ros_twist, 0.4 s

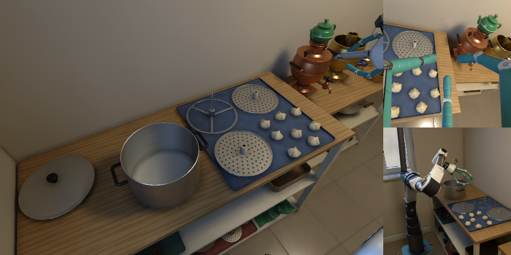R 426 -395 406, 73 -38 -56, -50 -87 -5, 39, tips 0 -26 200, 22 13 200, -22 13 200. Base. Camera 99 340 799, 61 -33 -72, -51 -86 -4

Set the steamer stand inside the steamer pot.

twist: {linear: {x: 0.000, y: 0.008, z: 0.000}, angular: {x: -0.01, y: 0.00, z: 0.00}}
gripper: {position: 0.040}
thumb: {thumb_x: 0.000, thumb_y: 0.000, thumb_z: 0.000}
index: {index_x: 0.000, index_y: 0.000, index_z: 0.000}
middle: {middle_x: 0.000, middle_y: 0.000, middle_z: 0.000}
cmd_vel: {linear: {x: 0.053, y: 0.156}, angular: {z: -0.005}}
